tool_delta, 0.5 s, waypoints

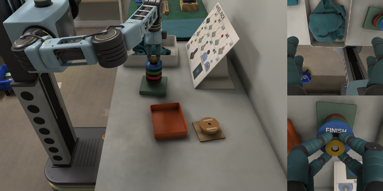R 28 541 861, 0 100 0, 5 0 100, 8, tips 19 -11 131, 19 13 131, -19 12 131, -19 -13 132. L 37 319 1109, 0 100 0, -1 0 -100, 112, tips 19 66 131, 19 -66 131, -19 -66 131, -19 66 131. Base. Camera 716, -2 66 75, 100 3 0

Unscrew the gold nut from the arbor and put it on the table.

R499500499500500367492t500508496i500486494m500487494r500515494 L500500500 B500500500
